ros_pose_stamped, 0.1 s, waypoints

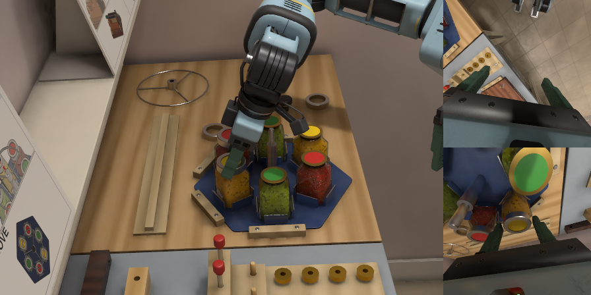R 484 -469 94, 24 -30 -92, 78 62 0, 62. L 430 -32 252, 0 0 -100, 0 100 0, 110. Base. Camera 1119 285 805, -52 -64 -57, -74 66 -6
right_pose: {position: {x: 0.4838, y: -0.4693, z: 0.0944}, orientation: {x: 0.427, y: 0.883, z: -0.085, w: 0.174}}
right_gripper: {position: 0.0622}
left_pose: {position: {x: 0.4304, y: -0.0320, z: 0.2523}, orientation: {x: -0.001, y: 1.000, z: -0.001, w: 0.001}}
left_gripper: {position: 0.1100}
base: {forward: 0.0000, left: 0.0000, turn_left: 0.000}

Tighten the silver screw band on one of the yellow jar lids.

right_pose: {position: {x: 0.4842, y: -0.4693, z: 0.0944}, orientation: {x: 0.419, y: 0.887, z: -0.084, w: 0.174}}
right_gripper: {position: 0.0632}
left_pose: {position: {x: 0.4309, y: -0.0318, z: 0.2521}, orientation: {x: -0.001, y: 1.000, z: -0.001, w: 0.001}}
base: {forward: -0.0001, left: 0.0000, turn_left: 0.000}
